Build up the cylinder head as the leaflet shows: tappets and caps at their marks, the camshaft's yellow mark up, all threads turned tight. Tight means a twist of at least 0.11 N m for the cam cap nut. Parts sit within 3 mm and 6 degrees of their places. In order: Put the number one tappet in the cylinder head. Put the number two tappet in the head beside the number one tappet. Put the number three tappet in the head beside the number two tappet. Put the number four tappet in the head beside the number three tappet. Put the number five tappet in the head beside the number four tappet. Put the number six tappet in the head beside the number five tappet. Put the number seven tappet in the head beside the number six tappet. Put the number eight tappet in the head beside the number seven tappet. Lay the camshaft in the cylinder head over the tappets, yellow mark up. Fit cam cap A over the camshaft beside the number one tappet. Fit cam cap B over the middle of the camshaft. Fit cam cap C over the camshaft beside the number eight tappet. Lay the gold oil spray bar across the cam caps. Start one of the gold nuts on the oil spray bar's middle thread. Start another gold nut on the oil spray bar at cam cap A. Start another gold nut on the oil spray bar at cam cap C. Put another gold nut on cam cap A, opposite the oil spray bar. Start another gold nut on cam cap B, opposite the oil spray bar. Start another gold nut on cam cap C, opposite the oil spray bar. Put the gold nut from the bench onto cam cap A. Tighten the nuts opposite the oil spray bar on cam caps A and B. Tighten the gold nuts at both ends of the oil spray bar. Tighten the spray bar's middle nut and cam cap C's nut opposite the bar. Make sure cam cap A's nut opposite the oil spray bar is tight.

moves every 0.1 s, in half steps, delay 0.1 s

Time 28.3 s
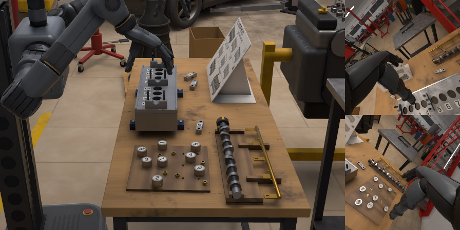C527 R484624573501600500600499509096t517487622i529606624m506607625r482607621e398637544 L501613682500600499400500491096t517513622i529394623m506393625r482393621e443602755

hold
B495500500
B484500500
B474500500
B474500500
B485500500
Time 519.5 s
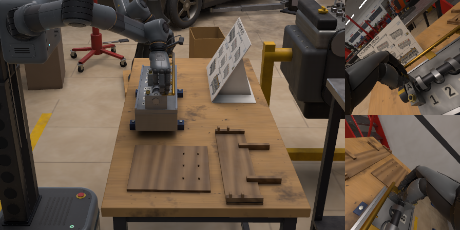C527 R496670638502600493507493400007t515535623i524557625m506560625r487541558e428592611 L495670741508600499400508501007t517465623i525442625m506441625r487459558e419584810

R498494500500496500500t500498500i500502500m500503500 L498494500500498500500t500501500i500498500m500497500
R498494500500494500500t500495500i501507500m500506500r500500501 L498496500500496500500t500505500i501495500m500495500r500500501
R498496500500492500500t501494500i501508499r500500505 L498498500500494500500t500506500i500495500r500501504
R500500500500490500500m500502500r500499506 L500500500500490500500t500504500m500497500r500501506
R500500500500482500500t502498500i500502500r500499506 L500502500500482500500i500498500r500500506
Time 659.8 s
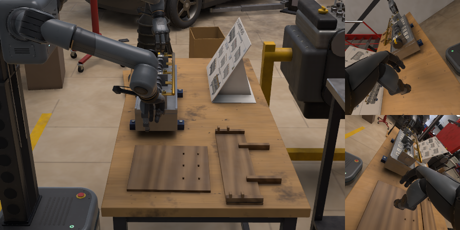C527 R484681595501600500528500596050t517513624i527580625m506580625r487541567e403598588 L486681790500600499474501597050t517486624i527420625m506420624r487460567e400606828

done
